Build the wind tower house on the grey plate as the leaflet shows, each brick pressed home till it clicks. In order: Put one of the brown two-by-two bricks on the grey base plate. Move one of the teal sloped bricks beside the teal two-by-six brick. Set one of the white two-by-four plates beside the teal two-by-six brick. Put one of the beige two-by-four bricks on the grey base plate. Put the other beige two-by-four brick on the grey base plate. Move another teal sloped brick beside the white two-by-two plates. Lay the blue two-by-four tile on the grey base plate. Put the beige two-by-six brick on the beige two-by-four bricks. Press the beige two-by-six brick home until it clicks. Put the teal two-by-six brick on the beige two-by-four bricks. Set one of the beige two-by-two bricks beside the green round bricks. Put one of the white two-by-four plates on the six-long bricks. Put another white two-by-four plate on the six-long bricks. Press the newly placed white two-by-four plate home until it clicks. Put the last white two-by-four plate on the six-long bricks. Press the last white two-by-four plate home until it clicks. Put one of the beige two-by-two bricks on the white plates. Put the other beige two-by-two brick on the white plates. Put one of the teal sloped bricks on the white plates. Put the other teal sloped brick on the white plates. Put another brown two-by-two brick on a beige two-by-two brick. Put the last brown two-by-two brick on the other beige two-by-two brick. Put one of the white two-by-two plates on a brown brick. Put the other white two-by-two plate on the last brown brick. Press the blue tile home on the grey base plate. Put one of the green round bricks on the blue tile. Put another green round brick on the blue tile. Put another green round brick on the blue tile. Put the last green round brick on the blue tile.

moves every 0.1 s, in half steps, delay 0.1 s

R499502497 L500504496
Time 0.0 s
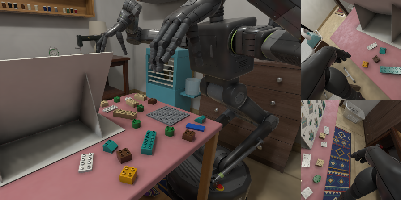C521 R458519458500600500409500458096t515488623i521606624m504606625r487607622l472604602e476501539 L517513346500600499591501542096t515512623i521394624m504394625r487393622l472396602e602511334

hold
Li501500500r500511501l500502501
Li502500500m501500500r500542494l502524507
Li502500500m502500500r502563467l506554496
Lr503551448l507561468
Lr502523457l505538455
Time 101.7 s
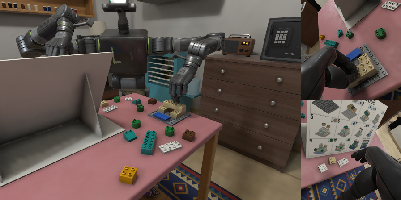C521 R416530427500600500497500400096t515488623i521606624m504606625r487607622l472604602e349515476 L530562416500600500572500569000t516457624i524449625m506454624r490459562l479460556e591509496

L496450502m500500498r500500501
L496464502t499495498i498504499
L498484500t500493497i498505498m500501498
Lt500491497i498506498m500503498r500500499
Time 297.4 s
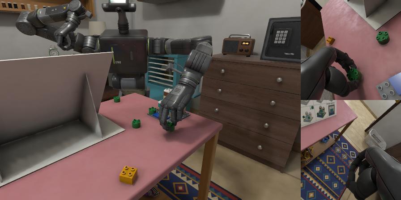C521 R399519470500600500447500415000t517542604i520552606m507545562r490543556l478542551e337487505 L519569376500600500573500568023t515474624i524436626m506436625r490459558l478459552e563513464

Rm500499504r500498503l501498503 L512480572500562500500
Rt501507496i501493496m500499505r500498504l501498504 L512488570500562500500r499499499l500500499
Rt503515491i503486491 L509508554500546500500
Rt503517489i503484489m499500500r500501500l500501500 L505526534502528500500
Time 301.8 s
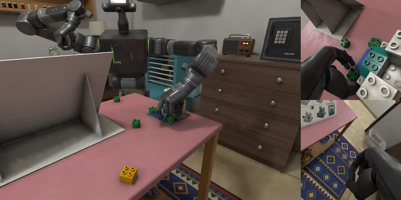C521 R400519470500600500447500415000t517542603i519552606m507544566r490542559l478540553e337487505 L521571395498600502596501527044t515483624i524424625m506424625r490460562l478460556e571517470

Rt501502499i501498499m500500497r500501498l500501498 L500494502r500500502
Rt500497501i499502501m500501497r500501498l500501498 L500480502r500500502
Rm500501500r500501499l500500499 L496466500500496500500l501500502
Rm500500503r500499502l501499502 L488456500500488500500
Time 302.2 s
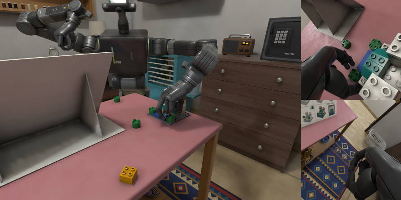C521 R400519470500600500447500415000t518541604i520553607m507545562r490543556l478542550e337487505 L521568394498600502596501527043t515482624i524424625m506424625r490460565l478461558e571516470

Rt500503499i500497499m500499505r500498504l501499503 L470458497500470498500t500502500i500498500m500498500
Rt502511494i502490494l501499503 L448468491500448498500e500456504
Rt502517489i503484489m500500501r500500501l501500501 L432480488500434498500e492448500
Rt503515490i504487490m500500497r500501498l500501498 L428484486500428498500e478438493
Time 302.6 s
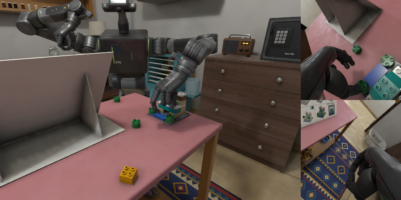C521 R400519470500600500447500415000t517541604i519553606m507544566r490541559l478541553e337487505 L515561393499600502589500546045t515483624i524423625m506423625r490459566l479461559e572511471

Rt502510494i503492494l500501498 L428486486498428498500e462424487
Rt501505497i502496497m500500497r500501497l500501498 L428484486498428500500e444414481
Rt500499500i501501500m500501497l500501498 L430490488498430500500e429424476
Rt500497501i500503501m500501498r500501498 L436506490498434500500
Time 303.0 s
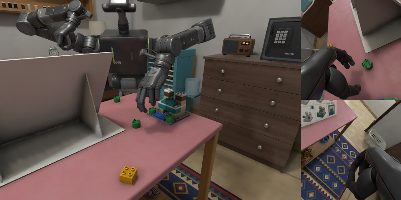C521 R400519470500600500447500415000t517542604i519552606m507544563r490543557l478542551e337487505 L501558390500600501556499583046t515484624i524422625m506422625r490459566l479461559e564496468

Ri499502501m500500502r500500501l500499501 L448524491498444500500
Rt500499500i499500500m500499504r500499503l501498503 L468542493500464500500
Rt501508496i501492496m500499505r500499504l501498504 L486546496500482500500
Rt502516490i503486490m500500502r500499502l501500502 L496532500
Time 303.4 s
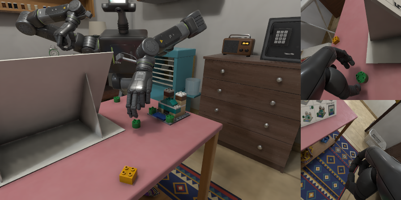C521 R399519470500600500447500415000t517540604i520554607m507544565r490542558l478541552e337487505 L489563388500600500521500598047t515484624i524422625m506422625r490459566l479461559e551489463

Rt503516490i503486490m500501499r499500499l500501499
Rt502511494i502490494m500500497r499501497
Rt502506497i502494497m500500497l500501498
Rt501501499i501499499m500500497r500501498l500501498
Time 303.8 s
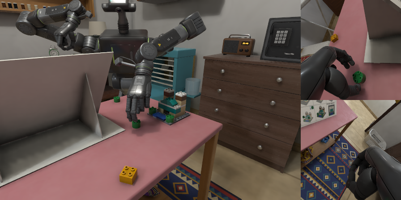C521 R399519470500600500447500415000t517542604i519552606m507544564r490542557l478541552e337487505 L489565388500600500519500598047t515484624i524422625m506422625r490459566l479461559e550491462

Rt500497501i500502501r500501498 L502514502e506518496
Ri498503501m500500501r501500500l500499500 L504530502e512534494
Rm500500503r500499502l501499502 L504538502e510538492
Rt501505498i501496498m500499505r500499504l501498503 L504532500e502522494
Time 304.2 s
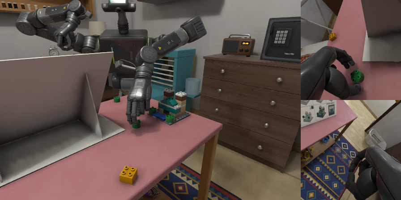C521 R399519470500600500447500415000t517540605i520554607m507545563r490543556l478542551e337487505 L489569388500600500519500598047t515484624i524422625m506422625r490459566l479461559e551494461

Rt502513493i502488493 L502522502
Rt503518488i503484488m500500501r499500500l500500501 L500510502
Rt502513492i502488492m500500497r500501497l500501498
Rt502508495i502492495 L500502502t500498500i500501500
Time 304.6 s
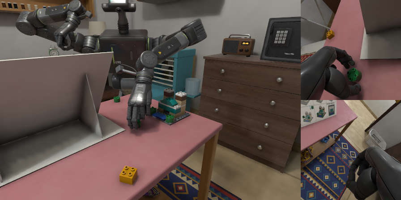C521 R399519470500600500447500415000t517542604i519552606m507544566r490542559l478540553e337487505 L490572387500600500519500598047t515484624i524422625m506422625r490459566l479461559e551498460

Rt501503498i501496498m500500497l500501498 Lt500495500i500505500m500504500
Rt501498500i501501500m500500497r500501498l500501498 Lt500495500
Rt500497501i500502501m500501499l500501499 Lt500495500i500505500m500504500
Ri500502501m500501502r500499501l501499501 Lt500496500i500505500m500504500
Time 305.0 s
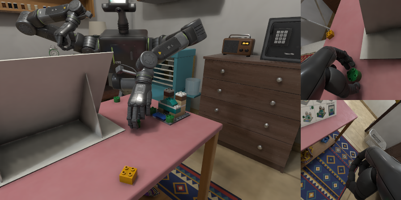C521 R399519470500600500447500415000t517541604i520553606m507544562r490543556l478542550e337487505 L490573387500600500519500598038t515480624i524427625m506426625r490459566l479461559e551498460

Rt500500501i500500501m500500504r500498503l501499503 Lt500496500i500505500m500504500
Rt502509495i502492495m500499504r500498504l501499504 Lt500496500i500505500m500504500
Rt503516490i503485490m500500502r500500502l500500502 Lt500496500i500505500m500504500
Rt503516489i502485489m500501499r500501499l500500499 Lt500496500i500505500m500504500
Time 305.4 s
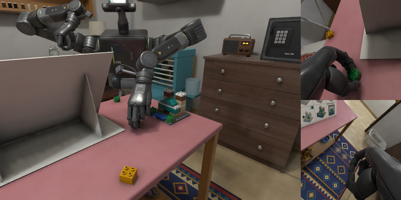C521 R399519470500600500447500415000t518542604i523552606m507544566r490541559l479541553e337487505 L490573387500600500519500598029t515475624i524432626m506430625r490459566l479461559e551498460

Rt502511493i500491494m500500497r500501497 Lt500501500i500500499m500504501
Rt502506496i501495496m500500497l500501498 Lm500504501
Rt502501499i501499499m500500497r500501498l500501498 Lt501490498i499506499m500503499
Rt501497501i500503501m500501497r500501498l500501498 Lt502476493i498513497m500507496r500500497l500500498
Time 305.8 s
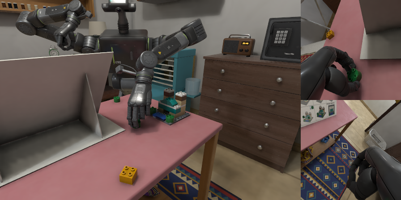C521 R399519470500600500447500415000t517542604i520552606m507544563r490542556l478542552e337487505 L490572387500600500519500598028t515477625i524433625m506434626r490459566l479461559e551498460

Rm500500501r499500500l501500500 Lt502475493m500507496
Rm500500503r500499502l501499502 Lt503474492i498514496m500510496r500500497l501500497
Rt501504498i501496498m500499505r500499504l501498503 Lt503474492i498515496m500511496r500500497
Rt502512493i502488493 Ll501499498
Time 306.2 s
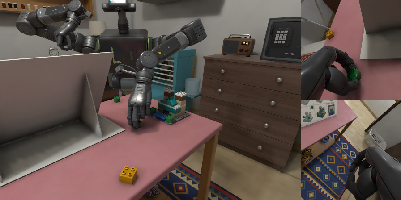C521 R399519470500600500447500415000t517540605i520554607m507545564r490542557l478541552e337487505 L489572387500600500519500598024t514473624i524434625m506434625r490460563l479461557e551498460

Rt503518489i503484489m500500501r500500501l500500501 Lr500500497l500500498
Rt502513492i502488492m500500497r500501497l500501498 Ll500500498
Rt502509495i502492495r500501497 Lr500499497l500500498
Rt501504498i501496498m500500497 L504496502
